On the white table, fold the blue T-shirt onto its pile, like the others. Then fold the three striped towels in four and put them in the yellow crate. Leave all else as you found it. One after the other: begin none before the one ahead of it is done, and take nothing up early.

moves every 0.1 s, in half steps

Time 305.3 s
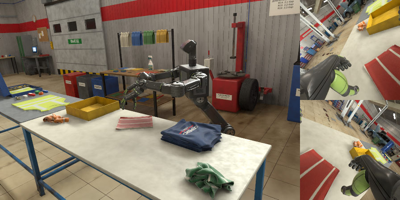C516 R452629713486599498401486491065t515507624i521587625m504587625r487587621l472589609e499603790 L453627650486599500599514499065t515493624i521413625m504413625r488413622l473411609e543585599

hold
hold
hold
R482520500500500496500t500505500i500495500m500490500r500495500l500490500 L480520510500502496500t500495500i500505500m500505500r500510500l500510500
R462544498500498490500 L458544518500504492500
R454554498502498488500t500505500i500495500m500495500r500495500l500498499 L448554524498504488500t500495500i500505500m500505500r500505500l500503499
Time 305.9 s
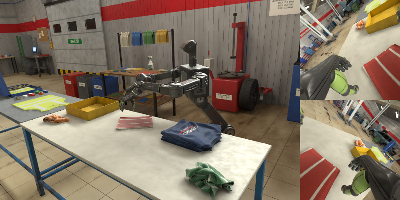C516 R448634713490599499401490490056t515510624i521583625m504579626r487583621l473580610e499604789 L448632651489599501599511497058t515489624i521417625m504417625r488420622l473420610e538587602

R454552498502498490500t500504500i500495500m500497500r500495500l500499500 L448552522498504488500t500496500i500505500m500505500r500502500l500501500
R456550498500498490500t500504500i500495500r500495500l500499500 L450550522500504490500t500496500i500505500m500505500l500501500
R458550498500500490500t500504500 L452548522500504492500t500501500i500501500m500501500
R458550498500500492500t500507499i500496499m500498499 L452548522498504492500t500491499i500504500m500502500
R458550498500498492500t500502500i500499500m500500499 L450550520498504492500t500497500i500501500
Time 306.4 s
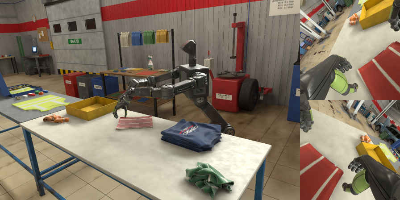C516 R436649712500600500401500489044t515517624i521576625m504576625r487577621l472580609e499608782 L434647657500600500600500493048t515485624i521422625m504422625r488422622l473421609e526593618

R456550498500498490500m500501500 L448550520498504490500t500491499i500505499m500503499
R458548498502498490500 L452548520498502492500t500502500i500499500m500501500
R474540498t500499500 L472540514500502494500i500499500
R492532498500500498500e500506480 L492534504m500499501
R502530498e500506488 L500528498500500500500
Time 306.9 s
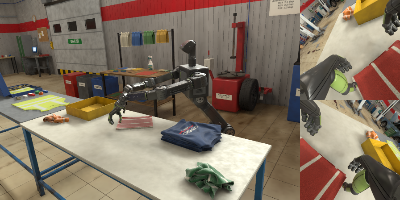C516 R427662711508600501401508488045t515517624i521577625m504577625r487577621l472580609e498610773 L424661661508600500599492491044t515482624i521424625m504423625r488422622l473421609e518600638

R502528500500500498500 L502528500498498498500
R500530500 L502528502
R498530500500502498500 L502528502500500498500
R500518498 L502518500
R504504500500500500500 L504504500
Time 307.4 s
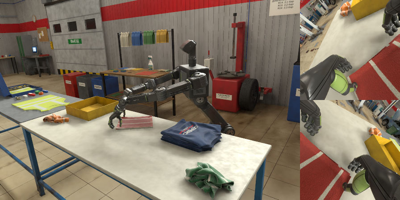C516 R427670711510599501401510488045t515517624i521577625m504577625r487577621l472580609e499613771 L424669661511599499599489491045t515483624i521424625m504423626r488422622l473421609e517604646

R504498502
hold
hold
hold
L506496500
L508494500
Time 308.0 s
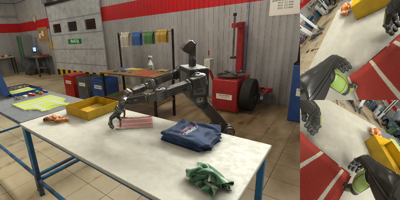C516 R427670711510599501401510488045t515517624i521577625m504577625r487577621l472580609e499613771 L424669661510599499599490491045t515483624i521424625m504423626r488422622l473421609e517604646

hold
hold
hold
R506504498 L508504502
R508512494 L510512502
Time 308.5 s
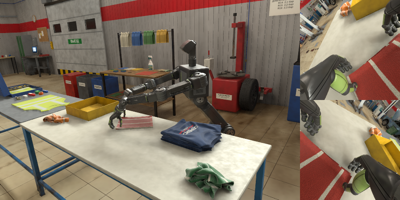C516 R427671711510599501401510488045t515517624i521577625m504577625r487577621l472580609e499613771 L425669662510599499599490491045t515483624i521424625m504423626r488422622l473421609e517604644

R510516490 L512516500
R508514492 L512514500
R506508496 L510508500
hold
hold
Lt500501501
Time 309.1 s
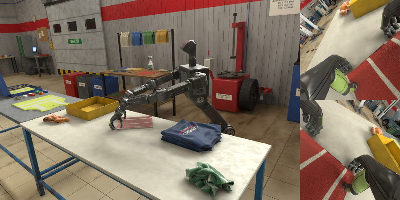C516 R429674709510600501401510488045t515517624i521576625m504577625r487577621l472580609e500615770 L426671661510600499599490491045t515483624i521424625m504423625r488422622l473421609e518606643

hold
R502502500
R502506500i501501500
Li501499501
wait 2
R506504500t500505500i500496500m500495500r500495500l500495500 L508504500t500494500i500506500m500506500r500505500l500505500
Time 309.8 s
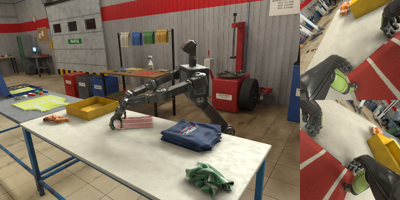C516 R428674709510600501401510488045t515517624i521576625m504577625r487577621l472579609e500615769 L426671661510600499599490491045t515483625i521423626m504423626r488422622l473421609e518606643

R510504500 L512504500
R510504500i500496500m500495500r500495500l500495500 L514504500t500494500i500507500m500506500r500505500l500505500
R510504502t501504500i500496500m500495500r500495500l500495500 L512504498t500494500i500507500m500506500r500505500l500505500
R510504502t501504500i500496500m500495500r500495500l500495500 L512504498t500495500i500507500m500506500r500505500l500505500
R510504502t501503500i500496500m500495500r500495500l500495500 L512504498t500494500i500507500m500506500r500505500l500505500e500494494
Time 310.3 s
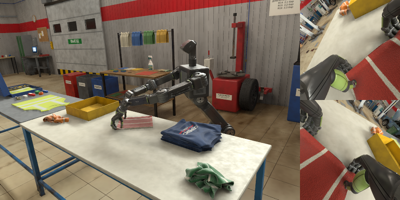C516 R430674709510600501401510488030t514523624i521569625m504568625r487568621l472570609e500616771 L428671661510600499599490491026t515474625i521434626m504434626r488431622l473430609e519606639

R510504502t501503500i500496500m500495500r500495500l500495500 L512502498t500494499i500507499m500506499r500505500l500505500e500494492
R510504502t501503500i500496500m500495500r500495500l500495500 L512502500t500494499i500507499m500506499r500505500l500505500
R510504502t501502501i500496501m500495500r500495500l500495500 L512502498t500495500i500506500m500505500r500505500l500505500
R510504502t501502501i500496500m500495500r500495500l500494500 L510502498i500505500m500504500r500505500l500505500
R510504502t501502501i500495500m500495500r500495500l500494500 L510502500t500496500i500505500m500505500r500505500l500505500
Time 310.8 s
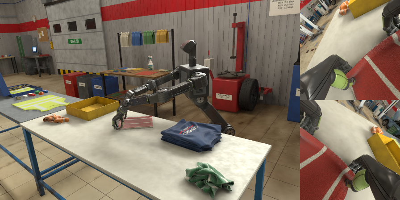C516 R432674709510600501401510488017t514530624i521563625m504561626r487560621l472562609e500616772 L429671661510600499599490491010t515467625i521443626m504442625r488439622l472438609e520604636

R510504502t501503501i500494500m500495500r500495500l500494500 L510504498t500495500i500506500m500505500r500505500l500505500
R510504502t501503501m500494500r500495500l501494500 L510504498t500495500i500506500m500505500r500505500l500505500
R510506504t501504500i500494499m500494499r500495500l501494500 L512504498t500494500i500508499m500506500r500506500l500505500
R510506504t501506500i500493500m500493499r500495500l500494500 L512504498t500497499i499506498m500506499r500506500l500505500
R510506504t500506500m500493499r500495500l500494500 L512506498i499504499m500507499r500506500l500506500
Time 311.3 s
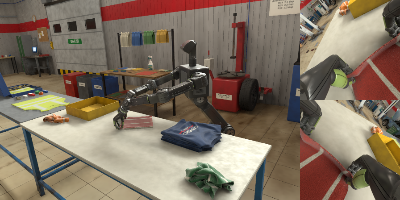C516 R434673709510600501401510488007t515534625i522557627m504555626r487552622l472552610e501616774 L431671661510600499599490491005t514468626i521448626m504447626r488448622l472446609e521604633

Rt500506500i499493499m500493499r500495500 Lt501487497i499508498m501504498r500506499l500506500
Rt500501499i499491498m501497499r500495500 Lt503473491i499514495m501506496
Rt500506498i500494498m501496498 Lt505461482i498522490m501509494
Rt501520493i499488495m501492496 Lt505459479i497524489m501511493
Rt503533486i498483492m501489494
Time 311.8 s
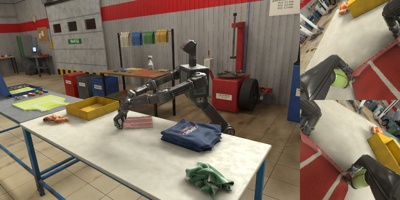C516 R434673709510600500401510488003t515534625i521551626m504553626r487547622l472549610e501617774 L432671661510600500599490491001t515464625i521448626m505448626r488452621l472451609e521604633

Rt505542480i498479490m501487493 Lr500501500
Rt505541480i499480490 Lm500511494
hold
Rm500486493
hold
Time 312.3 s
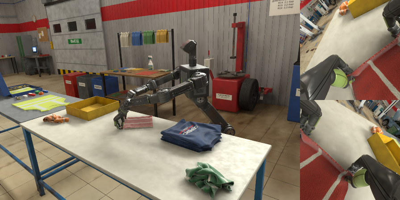C516 R434673709510600501401510488001t516537625i522553626m503554627r487547622l472549610e501617774 L432671661510600500599490491001t514464625i521448626m504448626r488453622l472451609e521604633

hold
hold
hold
R506494502500500502500 L508492498500500502500
R512480500500500506500 L514480500500500504500
R514470500500500508500 L514472500500500506500
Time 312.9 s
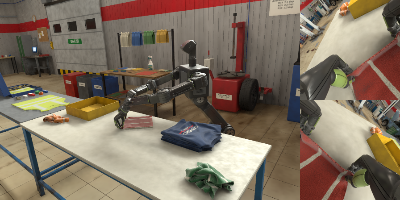C516 R435672709508600500401508488000t516538625i522554626m502552626r487547622l472549610e501617776 L432670661509600500599491491001t514464625i521448626m504448626r488453622l472451609e522603629

R516466500500500508500 L516468502500500508500
R520462500500500510500 L522466502500500510500
R526464500498500512500 L526466502502500512500
R526466502498500512500e502492524 L528466502502500514500
R528468500498500514500e502494522 L528468502502500514500
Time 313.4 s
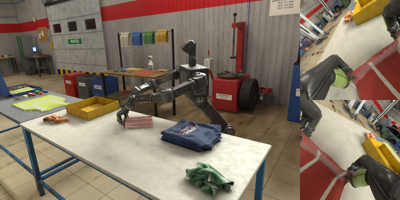C516 R440663709498600500401498488000t516538625i522554627m502552626r487547622l472549610e501615782 L437661661498600500600502491001t514464625i521448626m504448626r488453622l472451609e527600618

R532472500498500514500e504500520 L532472500502500512500
R536478502498500512500e506504520 L538476500502500512500
R538478502500500512500e506502518 L538476502502500514500
R540480502500500514500 L538478502502500514500
R538480500498500514500 L538480500502500512500
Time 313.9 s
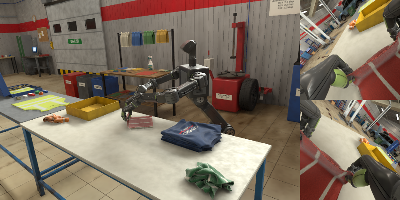C516 R449656709485599498402485488000t516539625i522554627m502552627r487547622l472549610e503616788 L446654662485599501598515491001t514463625i521447626m504448626r488453622l472451609e535599608

R534480500498500512500 L536482500500500512500
R522486500 L524486502
R508496500500500502500
R502500502
hold
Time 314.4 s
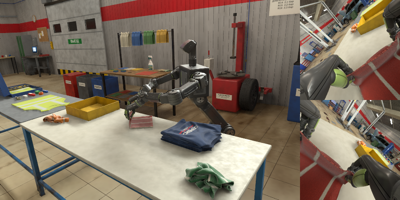C516 R453654709479598497403479488000t516539624i522554627m502552627r487547622l472549610e504617790 L450652662479598501597521492001t514463625i521447626m504448626r488453622l472451609e538600604

hold
hold
L502498500
L500500500
hold
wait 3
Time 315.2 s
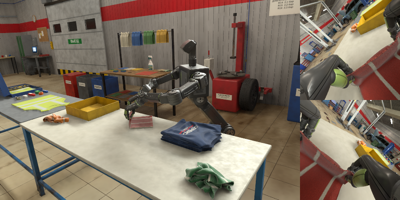C516 R453654710479598497403479488000t516539624i522554627m502552627r487547622l472549610e504617790 L450652662480598501598521491001t514463625i521447626m504448626r488453622l472451609e538600604

R524496502500500506500 L524496502502500508500e514500486
R546494502498500514500 L546496502502500514500
R556494502498500516500 L556494500502500516500
R556494502498500516500e508510508 L556494502502500514500
R554498500498500514500 L554496502502500514500
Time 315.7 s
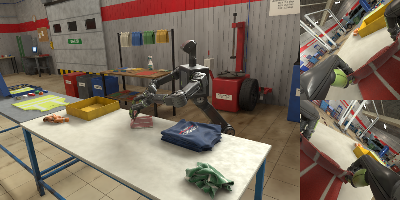C516 R463653710469595496406468489000t516539624i522554627m502553627r487547622l472549610e506620793 L460651662469595503595531492001t514463625i521447626m504448626r488453622l472451609e546602598

R550498500498500514500 L550496502502500516500
R546506500500500514500 L546504502502500514500
R544516502500500512500 L544514500500500512500
R540518502498500512500 L540518502500502512500
R540518502498500512500 L540518502502500512500
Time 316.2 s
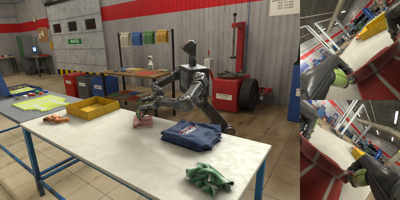C516 R475655710457590495411457490000t516540624i522555627m502553627r487547622l472549610e509626793 L472654662457590503590543492001t514463624i521447626m504448626r488453622l472451609e556609594

R540520500500498512500e512518496 L540516502502500512500e528518490
R540520500500500512500e510518494 L540518502502500512500
R534520502498500510500 L536520502502500510500
R530524502498500508500 L530522502500500508500
R526524504500500508500 L526522502500500508500
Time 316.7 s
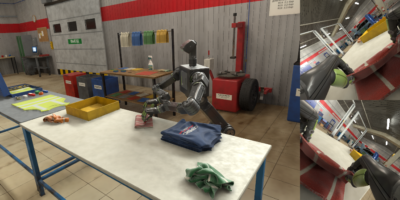C516 R484661710448585493415448490000t516540624i522555627m502553627r487547622l472549610e513631792 L481659662448585505585552492001t514463624i521447627m504447626r488453622l472451609e564614592

R526524502500500508500 L526524502500500508500t505463481
R526524502500500506500 L528524502502500508500
R524522502498500506500 L526520502502500506500
R516512502 L516512502500500504500
R506504502500500502500
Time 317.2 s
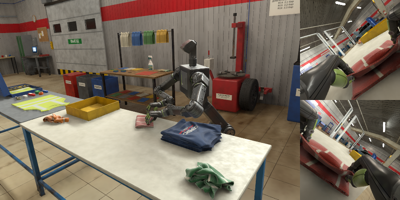C516 R490667710443582493419443490000t517540624i522555627m502553627r487547622l472549610e517636791 L487665662443582505582557493000t514462624i521446627m504447626r487453622l472451609e569619592

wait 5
R500498502
hold
hold
hold
R504498502t503530484i497480491m502491494r500504501l499503501 L504496502t505468484i498520491m500508495r500497501l499497501
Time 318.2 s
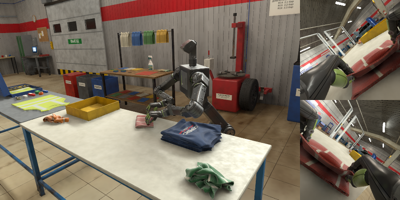C516 R490667710443582493419443490000t517540624i522555627m502553627r487547622l472549610e517636791 L487665662443582505582557493001t514462624i521446627m504447626r487452622l472451609e569619592

R506496502500500498500t500507496i499499498m501507499r499514502l497513502 L506496500500500498500t502490495i500501498m500492499r499485502l497485502
R506496502t497478501i498518500m501520500r498532502l498529501 Lt500518500i500477500m500480500r499467502l498471502
R506496502500500498500t496468501i498527499m501530500r499530500l500530499e494496496 L506496502500500498500t500530501i500472499m501476500r499469499l501469499
R506496502500500496500t499468500i498524498m501525499r502518498 L506496504500500496500t500531501i499475498m500482500r501480498
R506496500500500494500t500485499m501513499r502509498l502511498 L506494502498500494500t500516499m500486499r501492498l503490498
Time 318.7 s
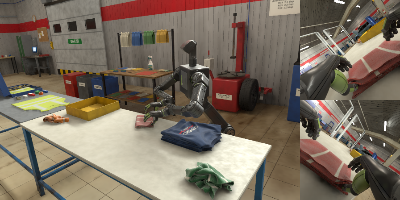C516 R491666710446584493417445490058t515510624i522582625m504583625r487580622l471583610e516636791 L489665662445584505583555493056t515490625i522417625m504421626r487417622l471416610e569619592

R504494500500500494500t500496499i499505499r501505499l502505499 L504494500498500494500t500504499i499496499m500493499
R506494500502500494500i500501500 L504494500500500494500m500496500l501498499
R506494502502500494500t500501500 L506494502500500494500
R504496502500500494500 L506494502498500494500
R504494502500500494500 L504494502498500494500
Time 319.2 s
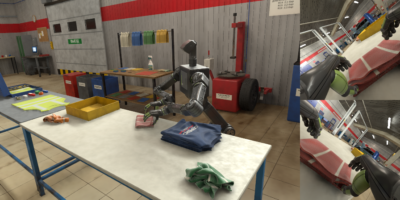C516 R492666710451587494414450490060t515509624i521584625m504585625r488585622l473586609e516635790 L490664662450587504586550492061t515491624i521415625m504415625r487415622l472413609e568617591

R504492502500500492500 L504492502500500492500
R504492502500500490500 L504492502500500490500
R502492502502500490500 L502492502498500490500
R502492500502500492500 L502492502498500492500
R502490500500500492500 L502490500498500492500e488482498
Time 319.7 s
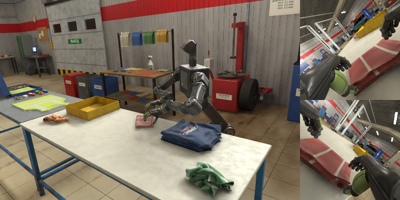C516 R493664710458591495410458489060t515509624i521584625m504585625r488585622l473586609e515635790 L490662662458591504590542492061t515491624i521415625m504415625r487415622l472413609e566614591

R498484502500500490500 L498484498498500490500
R494478504502500488500 L492478498498500488500
R490476504502500486500 L490476500498500486500
R490474504502500486500 L490474500498500486500
R490474504502500486500 L490474498498500486500
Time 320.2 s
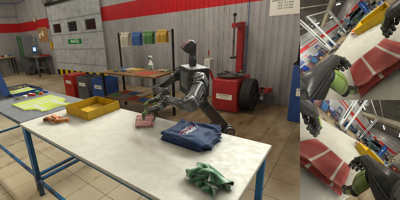C516 R491658711470595496405470488060t515509624i521584625m504585625r488585622l473586609e513631791 L488657662470595502595530492061t515491624i521415625m504415625r487415622l472413609e562608590

R492474504502500488500 L490474498498500486500
R492474504500500488500e486480498 L490474498500500488500
R492476502500500488500 L490476500500500488500
R494486502500500492500 L496484500
R500494502
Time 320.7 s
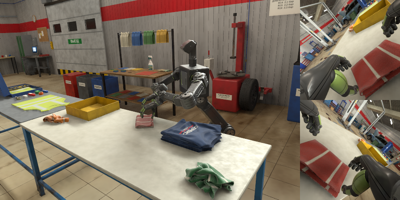C516 R489654711479598497403479488060t515509624i521584625m504585625r488585622l473586609e510627790 L486652661479598502597521491061t515491624i521415625m504415625r487415622l472413609e558603591

hold
L502498502
R498498498500502500500t500505500i500495500m500495500r500495500l500495500 L502496500t500493501i500506501m500505500r500505500l500506500
R484500484500504494500 L504476490500492498500
R470500470500506488500i500498500m500499500l500497500 L506454478498486498500i500505500m500505500r500505500l500506500
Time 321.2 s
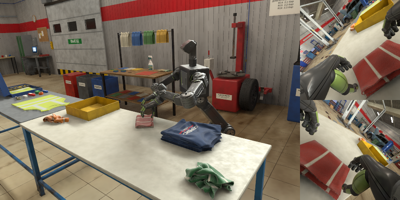C516 R487654709483598498402482490052t515513624i521580625m504581625r488580622l473582609e509628789 L487649659480598501598520495050t515485625i521421626m504420625r487420622l473419609e558602590

R464500462502506488500t501514499i500494500m500497499 L506446474498484498500t500500499i500501500m500501500r500504500l500502500
R462498460502506488500t500505500i500497500m500498500 L508446474500482498500t500491498i500505499m500503499e504466492
R462498462500508488500t500497500i500500501m500499500 L508444474500482498500t500498500i500502500m500502500r500501500e502466496
R462500464500508486500i500502500 L508444474500482498500t500492500i500505500m500503500
R464500464500506488500i500502500 L508446476500484498500t500503500i500499500m500501500
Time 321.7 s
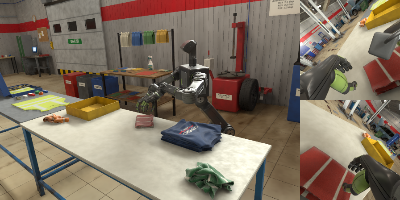C516 R477655698496600500400496496049t515515624i521579625m504580625r488580622l473582609e505626776 L489634652481598498598519512039t515479624i521426625m504423625r487423622l472420609e560594588

R464500464500506488500 L508448476498484498500t500503500
R470510466500504486500 L508450472498490498500
R476518466498502486500 L510456468
R480524468498500486500 L510458466
R480524468500500486500 L510458466500500500500
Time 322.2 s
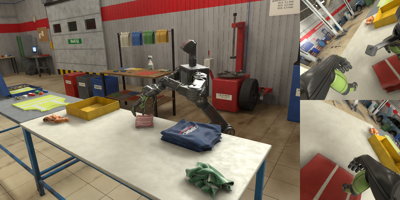C516 R470660688510600500401510498050t515514624i521579625m504580625r488580622l473582609e504625764 L491622642483598497597518517044t515483624i521423625m504423625r487423622l472420609e566588585

R478524470500500486500e496488462 L510458466
R480522472498500488500 L510460468
R490512484498500494500 L506476482
L502488496
hold
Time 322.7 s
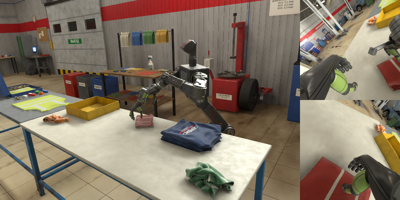C516 R467664682517599500402517498050t515514624i521579625m504580625r488580622l473582609e504623757 L493615637483598497597517517044t515483624i521423625m504423625r487423622l472420609e573586583

R500498504 L502498504
R500498502500500500500
hold
R502498502
R502506502
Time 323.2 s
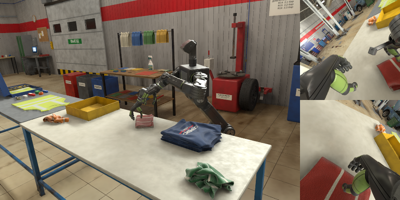C516 R467664682517599500402517498050t515514624i521579625m504580625r488580622l473582609e504623757 L493616637483598497597517517044t515483624i521423625m504423625r487423622l472420609e573586583

R502514502
R502518502
R500520502
R500520502
R502518502
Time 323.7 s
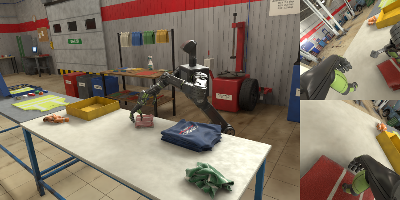C516 R466670682517598500402517498050t515514624i521579625m504580625r488580622l473582609e505625757 L493616637483598497597517517044t515483624i521423625m504423625r487423622l472420609e573586583

R502518502
R502518504
hold
R502502502
Rt500500501
hold
R502502502
R502504502
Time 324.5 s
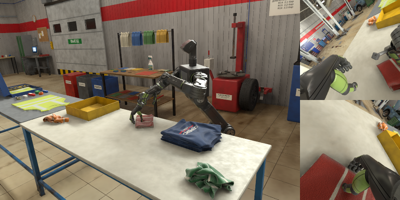C516 R466672682517599500401517498050t515514625i521579625m504580625r488580622l473582609e506627757 L493616637483598497597517517044t515483624i521423625m504423625r487423622l472420609e573586583

R502506502
hold
Ri500501500
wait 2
R506506504t500505499i500495500m500495500r500495500l500496500
R508506504
R510506504t500505500m500495500r500495500l500496500
R510506504i500496500m500495500r500494500l500496500
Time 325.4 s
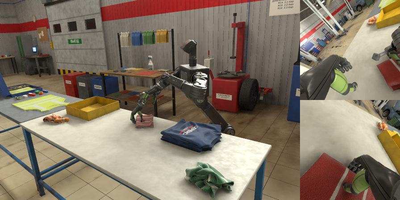C516 R467673682517599500401517498041t515518624i521574625m504574625r488574622l473577609e506627757 L493616637483598497597517517044t515483624i521423625m504423625r487423622l472420609e573586583

R510506504t500504500i500496500m500495500r500494500l500496500
R510506504t501504500i500496500m500495500r500494500l500496500
R510506504t500504500i500496500m500495500r500494500l500495500
R510506504i500496500m500495500r500494500l500495500
R510506502t500504500i500496500m500495500r500494500l500495500
